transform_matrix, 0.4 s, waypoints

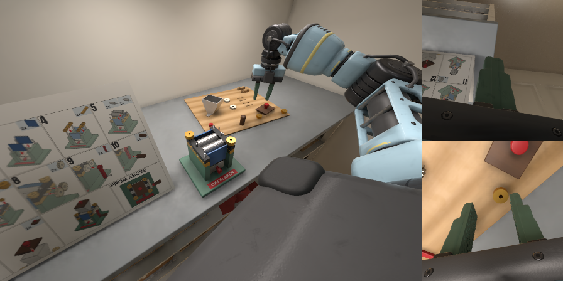R 469 -592 102, 0 0 -100, -77 -64 0, 40. L 374 363 247, 0 0 -100, 26 97 0, 0. Base. Head -42 44. Camera 191 -54 386, 54 -48 -69, -67 -75 0
right matrix: 0.637 -0.771 -0.003 0.469 -0.771 -0.637 -0.001 -0.592 -0.001 0.002 -1.000 0.102; gripper: 0.040
left matrix: -0.966 0.259 -0.003 0.374 0.259 0.966 -0.002 0.363 0.002 -0.003 -1.000 0.247; gripper: 0.000
base: 0.000 0.000 0.000
head: -0.730 0.767

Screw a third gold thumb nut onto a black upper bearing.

right matrix: 0.626 -0.780 -0.007 0.469 -0.780 -0.626 0.000 -0.592 -0.004 0.006 -1.000 0.101
left matrix: -0.965 0.262 0.013 0.374 0.262 0.965 -0.005 0.362 -0.013 -0.001 -1.000 0.248
base: 0.013 0.033 -0.049
head: -0.737 0.767
